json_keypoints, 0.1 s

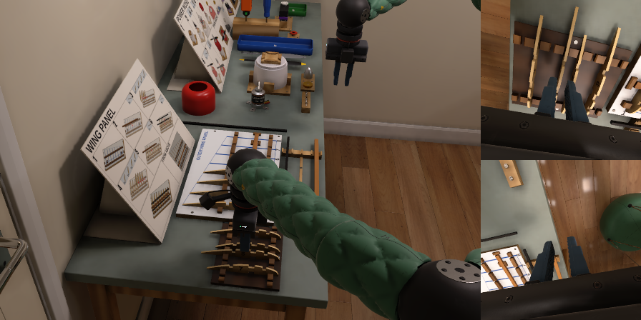R 658 -258 168, 0 1 -100, -98 -21 0, 21. L 757 327 41, 0 0 -100, 20 -98 0, 14. Camera 535 1076 878, 24 -75 -61, -95 -32 2
{"right": {"points": [657.9, -259.2, 288.0, 678.1, -254.2, 168.0, 638.1, -262.6, 167.9]}, "left": {"points": [757.3, 327.1, 161.5, 760.8, 310.3, 41.5, 753.9, 343.4, 41.4]}}

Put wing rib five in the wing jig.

{"right": {"points": [657.8, -259.3, 288.1, 677.9, -254.3, 168.2, 638.0, -262.7, 168.0]}, "left": {"points": [757.8, 326.8, 147.1, 761.2, 310.1, 27.1, 754.3, 343.2, 27.1]}}
